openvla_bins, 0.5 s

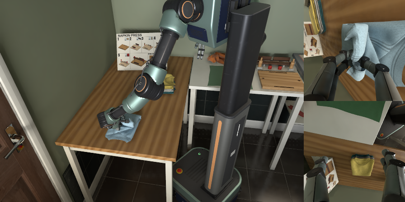R 320 -343 1608, -14 76 64, 3 65 -76, 126, tips 0 -75 146, 12 74 147, -12 74 146. L -177 119 1348, 20 12 97, -13 99 -10, 0, tips 0 11 145, 12 -7 147, -12 -4 147. Base. Camera 1740, -5 -80 -60

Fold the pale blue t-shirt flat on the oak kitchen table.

128 128 128 128 128 128 255 128 128 128 128 128 128 128 128 128 128 125 129 128 128 128 65 128 154 134 128 102 133 128 101 133 128 128 128
